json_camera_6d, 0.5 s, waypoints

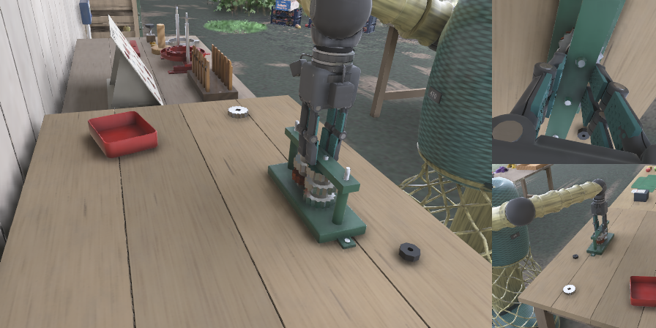R 128 -28 665, -4 87 50, 95 -13 30, 30. Base. Camera 418, 4 -86 -50
{"arm": {"position": [0.128, -0.028, 0.665], "rotation": [-0.321, -0.484, 0.814, 0.946, -0.128, 0.298], "gripper": 0.030}, "base": [0.000, 0.000, 0.000]}

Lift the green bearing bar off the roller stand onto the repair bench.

{"arm": {"position": [0.129, -0.046, 0.655], "rotation": [-0.323, -0.484, 0.813, 0.946, -0.128, 0.299], "gripper": 0.000}, "base": [0.000, 0.000, 0.000]}
